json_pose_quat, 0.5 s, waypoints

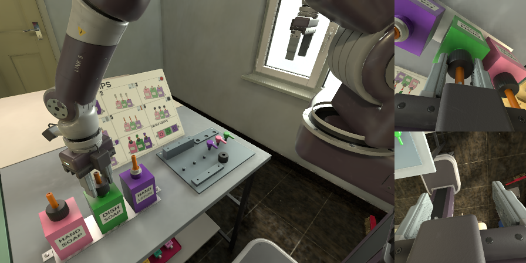R 349 -275 362, 0 0 -100, 0 -100 0, 94. L 431 470 131, -1 0 -100, -33 94 0, 38. Base. Camera 35 536 519, 59 -59 -55, -68 -73 5
{"right": {"position": [0.349, -0.275, 0.362], "rotation": [0.002, 1.000, 0.000, 0.000], "gripper": 0.094}, "left": {"position": [0.431, 0.470, 0.131], "rotation": [0.003, 0.169, -0.986, 0.000], "gripper": 0.038}, "base": [0.000, 0.000, 0.000]}

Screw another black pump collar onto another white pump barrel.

{"left": {"position": [0.431, 0.470, 0.128], "rotation": [0.002, -0.352, -0.936, -0.001], "gripper": 0.033}}
